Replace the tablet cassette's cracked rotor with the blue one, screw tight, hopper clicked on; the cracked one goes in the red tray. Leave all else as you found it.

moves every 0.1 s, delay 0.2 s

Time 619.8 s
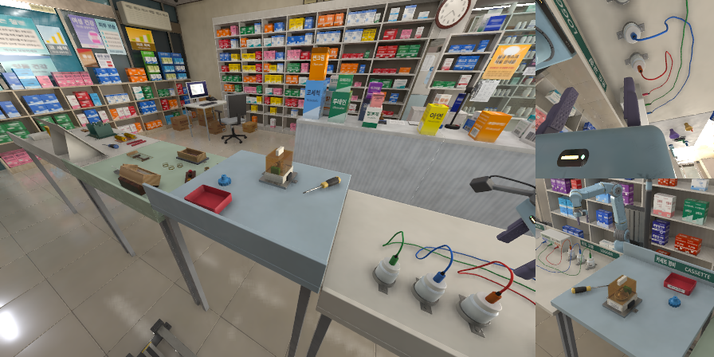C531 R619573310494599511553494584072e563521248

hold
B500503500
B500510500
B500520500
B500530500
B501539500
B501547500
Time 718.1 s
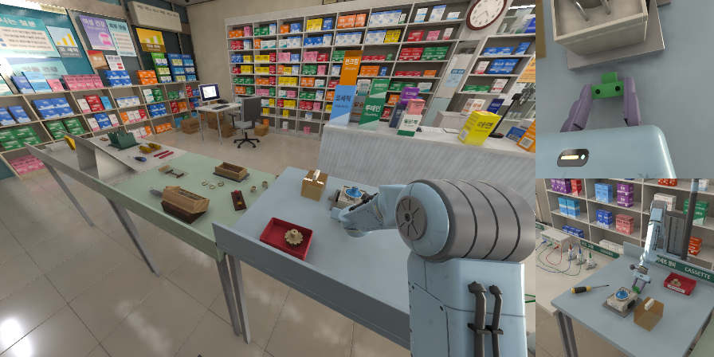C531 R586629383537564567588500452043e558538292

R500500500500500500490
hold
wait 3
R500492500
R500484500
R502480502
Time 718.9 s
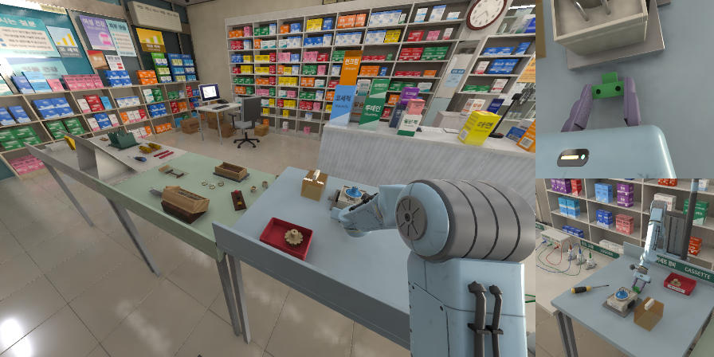C531 R585627383537564567588500452043e557538291

R504480506
R505480508
R504478508
R506478510e502497497
R509480515e516499500
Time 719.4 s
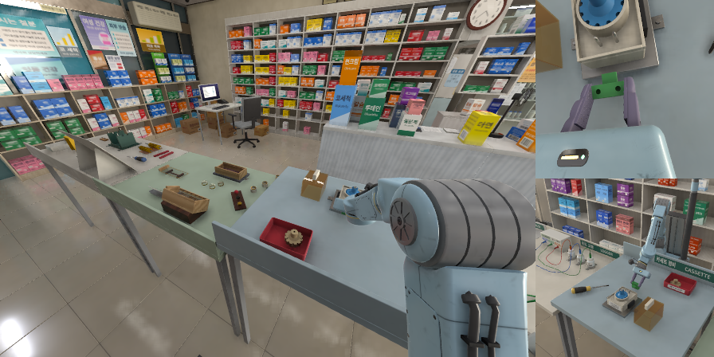C531 R588616387537564567588500452043e551536288

R512482517e523501502
R511482517e523503503
R513484520501500500500e521506507
R516492525
R514501523
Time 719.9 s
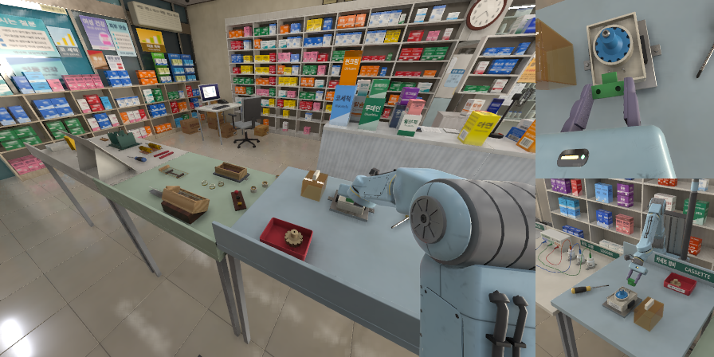C531 R594607397537564567587501451043e562537289

R507506512
R501505503500500499500
R499505500
hold
hold
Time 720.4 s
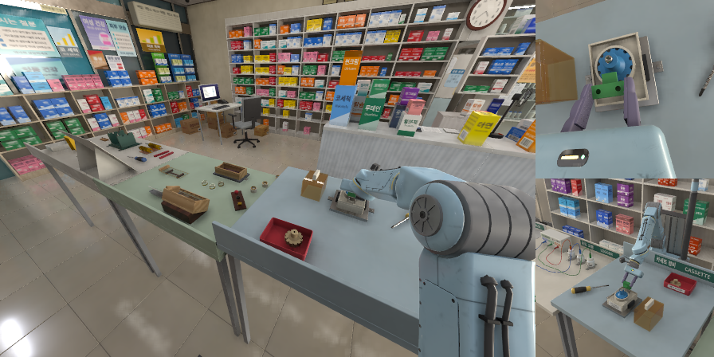C531 R597609401538564567587500451043e565541294

hold
R500501500
hold
R500502500
R499505500
R499507500
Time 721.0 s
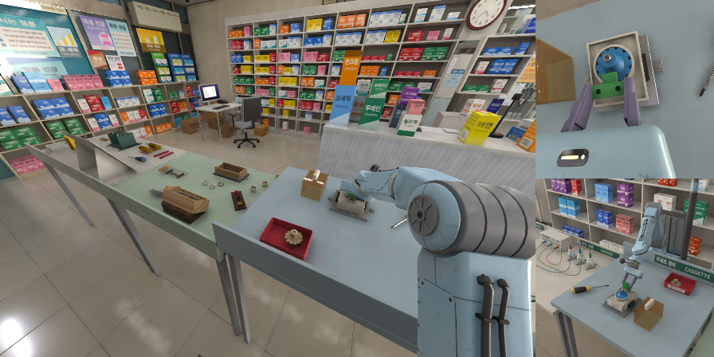C531 R597609401538564567587500451043e565541294

R500508500
R501510500
R500513500
R500514501
R500513500
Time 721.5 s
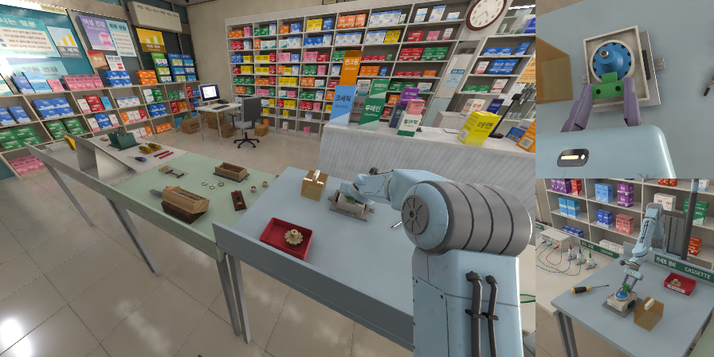C531 R597614401538564567587500451043e563542297

R500508500
hold
hold
R500504500500500500511
R500501500
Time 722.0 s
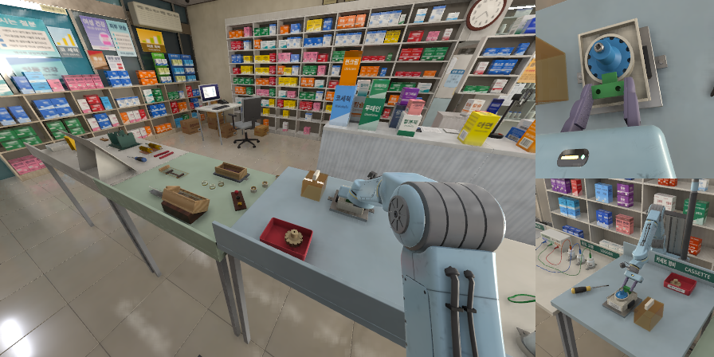C531 R597616401538563568587500451043e560543298

R501501500
R502498499
hold
hold
hold
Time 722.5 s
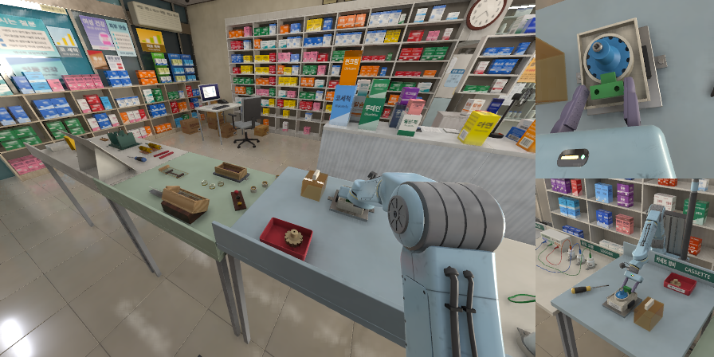C531 R597616401538563568587500451054e560543298

R500496500
R500490500
R500485500
R498481502500500500496
R489475510501500500500
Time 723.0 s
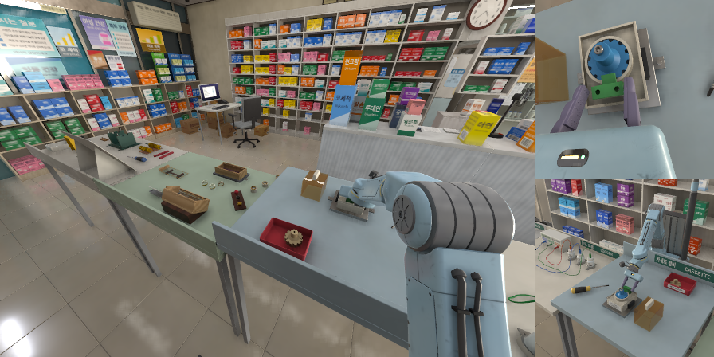C531 R597613401538563568587500451054e563542296

R478469519503500499491
R467471528504500498500
R460475534504500497496
R457482537504500497500
R455486538504500498500
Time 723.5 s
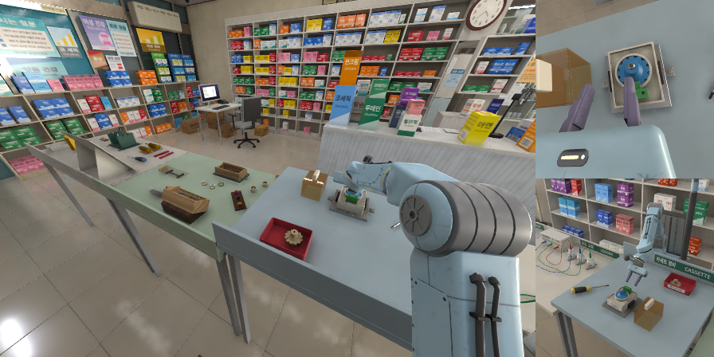C531 R587599410539559571587501451043e560543298

R457494537504500498500
R463500532504500498500
R473504523503500498500
R484505514
R494503506501499499500
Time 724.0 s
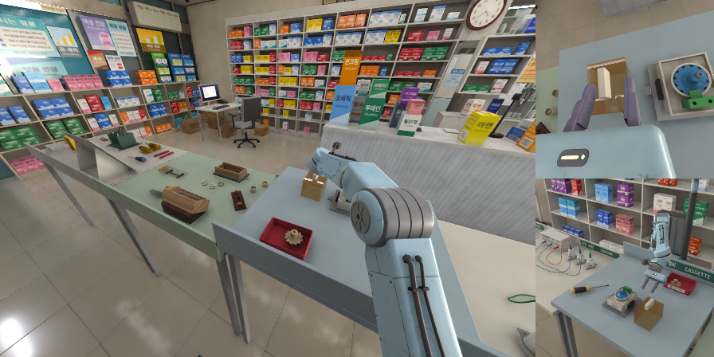C531 R565595429542553574587501451041e549557312

hold
hold
hold
R501504504500500500496
R501508507500501500490
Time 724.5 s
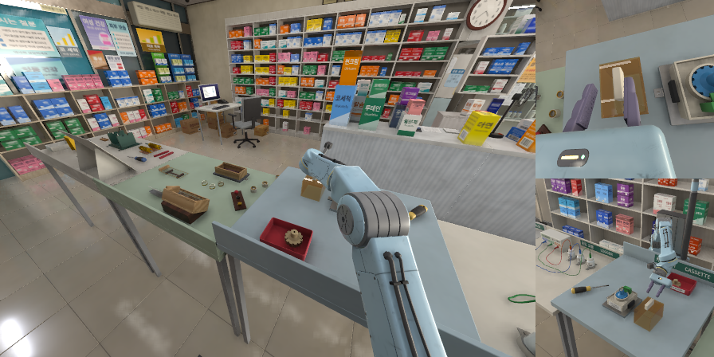C531 R562596432542552575587500452041e548558313

R502515511
R502519513501500500494
R501522511
R500520506500500500500
R499514502
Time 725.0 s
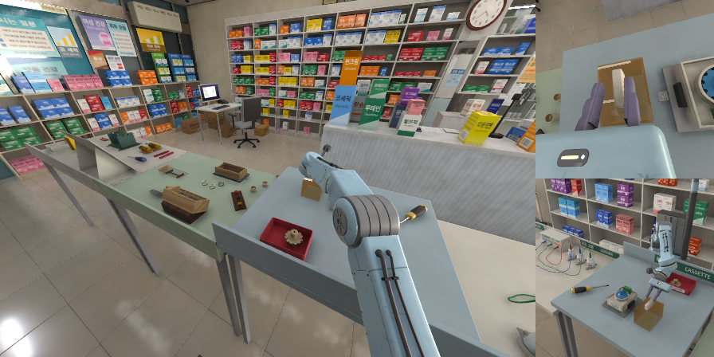C531 R563605437542551575587500451028e548566318

R500509501500500500491
R499504500
R498501500
hold
R500500501
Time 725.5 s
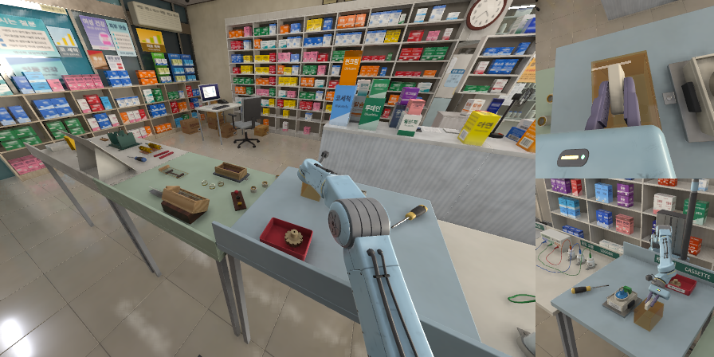C531 R563609438542551575587500451019e547568319

R500500500500500500480
hold
R500500500
hold
hold
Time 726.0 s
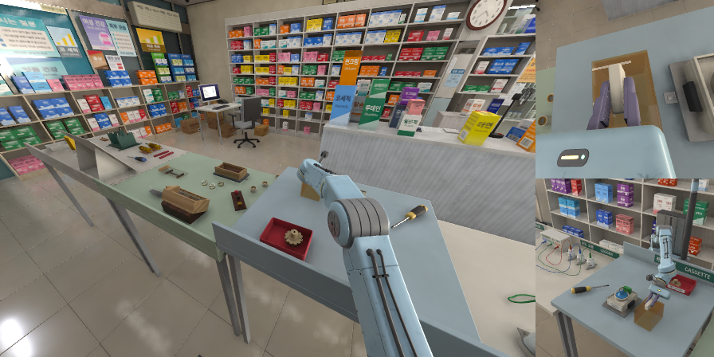C531 R562609438542551575587500451017e547568320

hold
R500493500
R502483499
R508469494499500500500
R516460489
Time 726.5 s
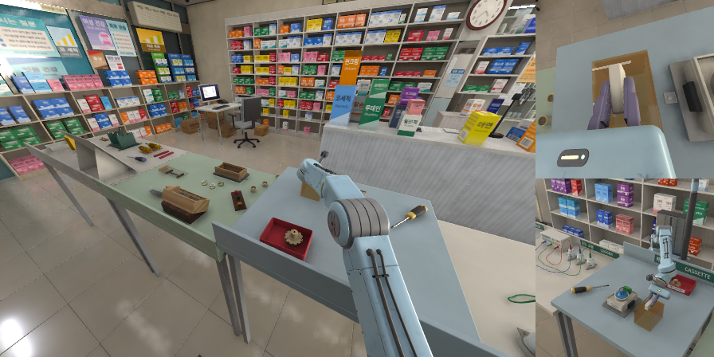C531 R563606438542551575587500451017e548567319

R526457483498500499500
R532461479
R538464475498500499500
R540470473498500499500
R543477472498500499500
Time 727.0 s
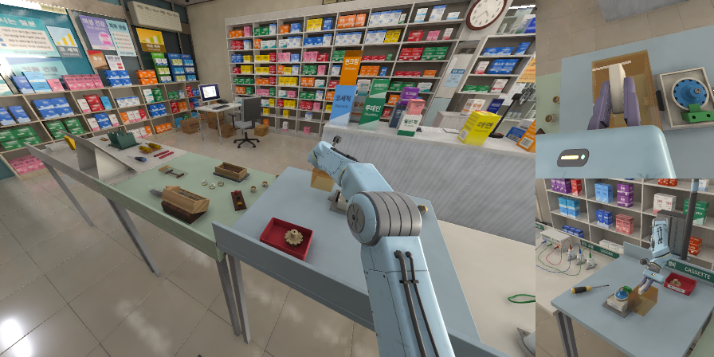C531 R575587430543553573587498451017e557554309

R543484471498500500500
R539493474498500500500
R530503480498500499500
R516517490
R506526497
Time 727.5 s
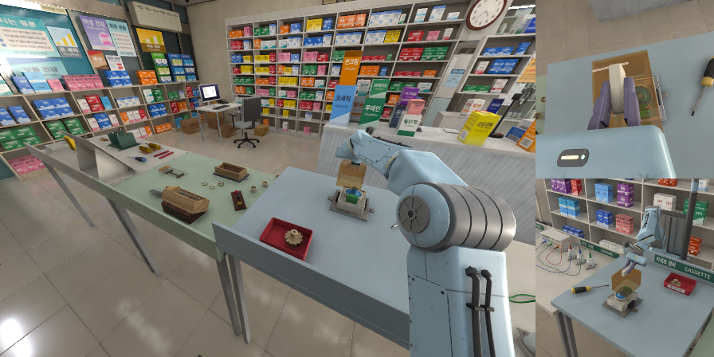C531 R596578415543555572587495451017e567543297

R500527500
R499523500
R500515499
R500510500
R500507500
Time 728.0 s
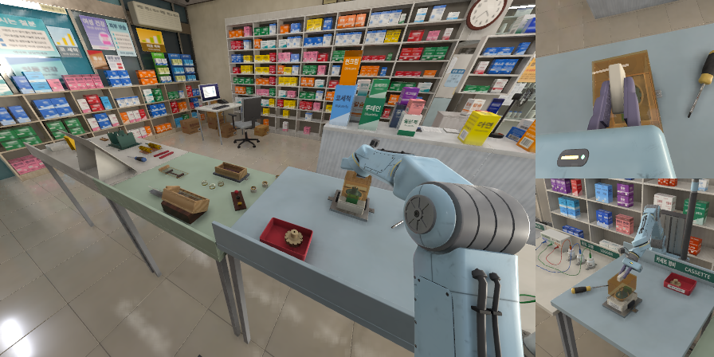C531 R599590413543555571587494451017e566544298

R499506500
R499504502
R499501505
R499499505
R499499502501500500500
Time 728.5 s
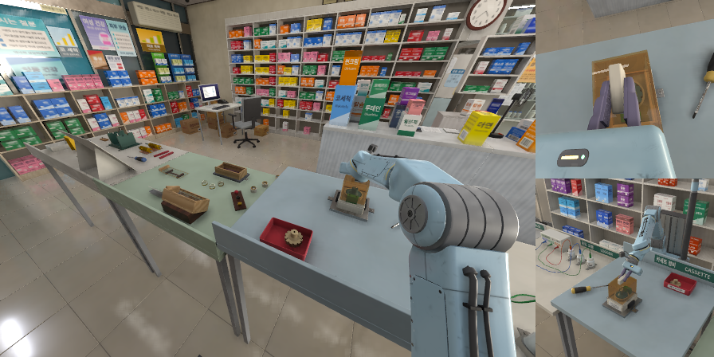C531 R599594414543555571587494452017e566545299

R501502497505500502500
R503505494508500504500
R502506494506500503500
R501506496
hold
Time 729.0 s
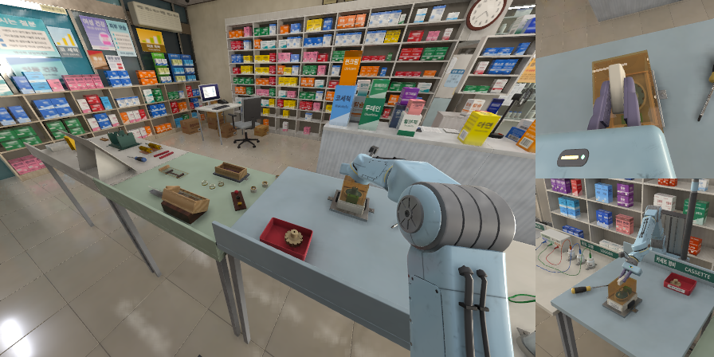C531 R599595413542552575587500451017e563544298

hold
hold
R500505500
R500509500
R500513501
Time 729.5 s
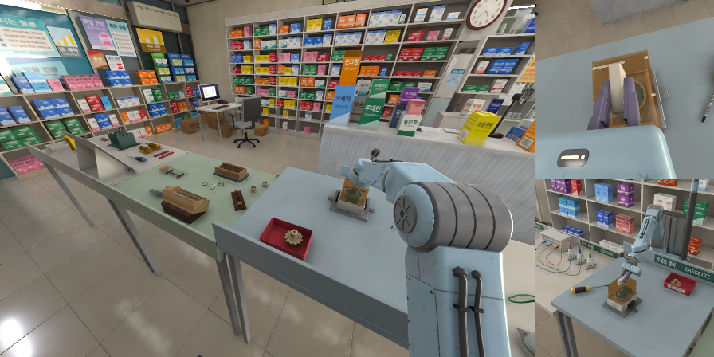C531 R600596412542551575587501451017e563543298

R500516501
R500520501499500500500
R501523501
hold
hold
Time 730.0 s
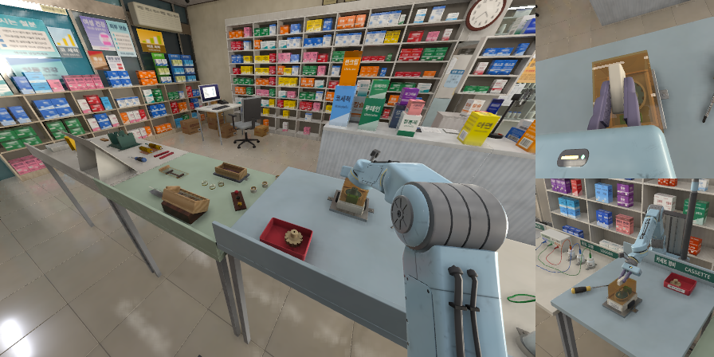C531 R600596413542550576587502451017e562544299

R500520501
R500517501
R500511500
R500506500
R500502500
R500499499
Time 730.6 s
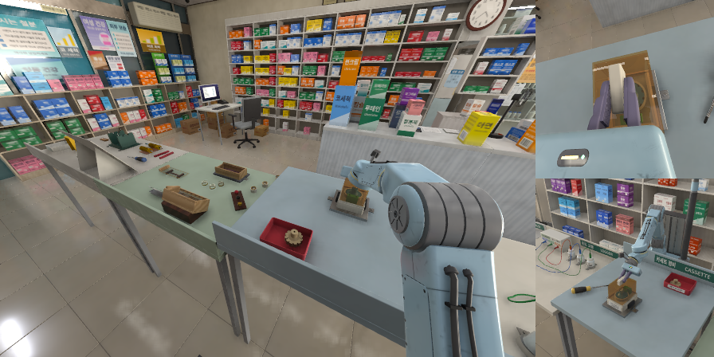C531 R600596413542549576587502451017e561544299

hold
R500498499
hold
hold
R500499499499500501515
R501500499500500500500
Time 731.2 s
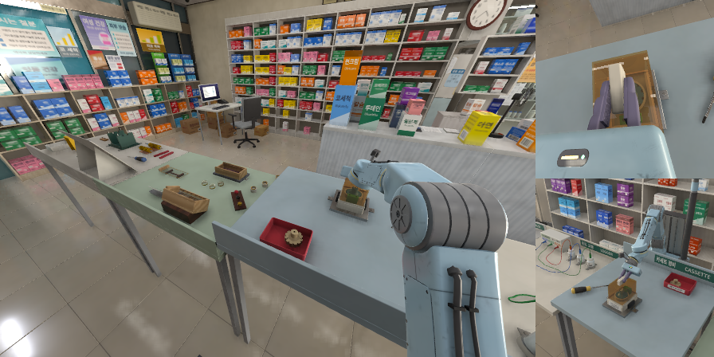C531 R600596412542550576587501451017e561543298

R501501499
R502502499
R502498498
R500493497
R497486494
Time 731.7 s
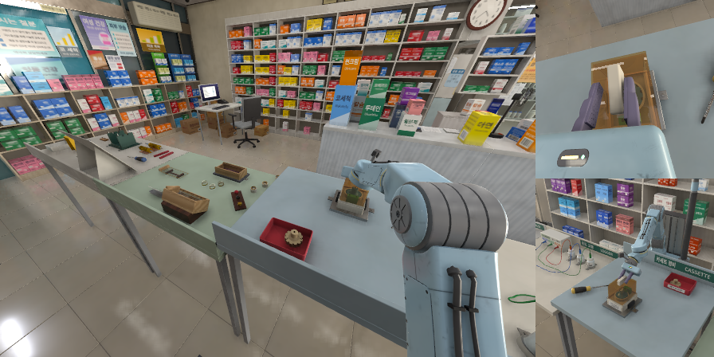C531 R600596412542550576587501451032e562543298

R495479491
R492474486
R490471481
R489471479
R489474480
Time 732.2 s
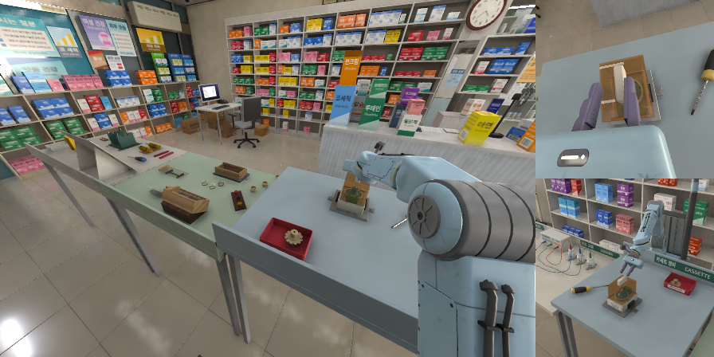C531 R597584406542550576587501451032e562537289

R491482485
R494489491
R498495496
hold
hold
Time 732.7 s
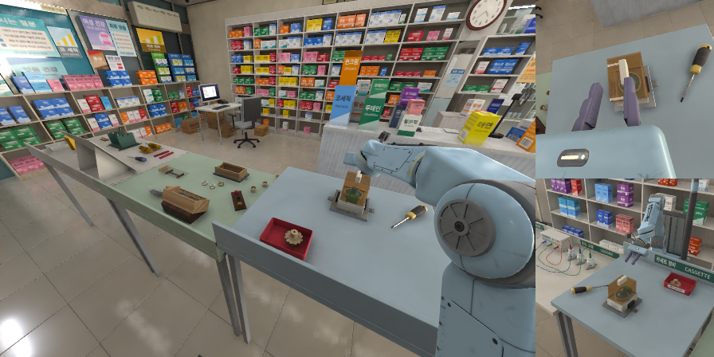C531 R593575399542550576587501451032e561532281

hold
hold
hold
hold
hold
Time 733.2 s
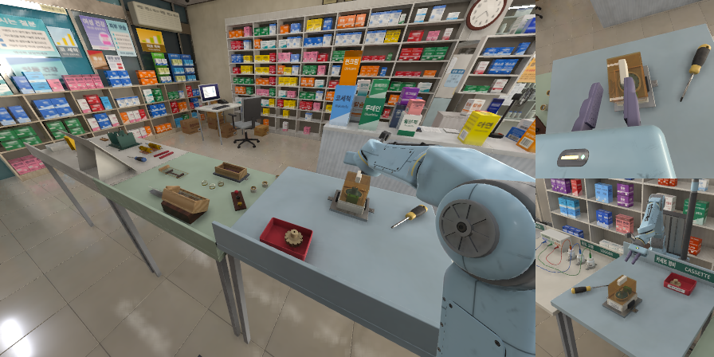C531 R593575399542550576587500451032e561532281

hold
hold
hold
hold
hold
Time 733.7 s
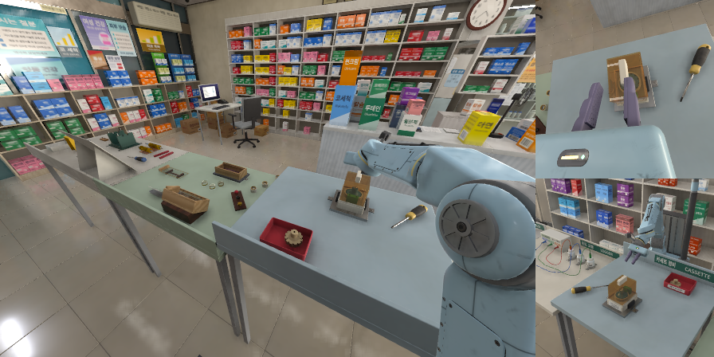C531 R593575399542550576587500451032e561532281

done
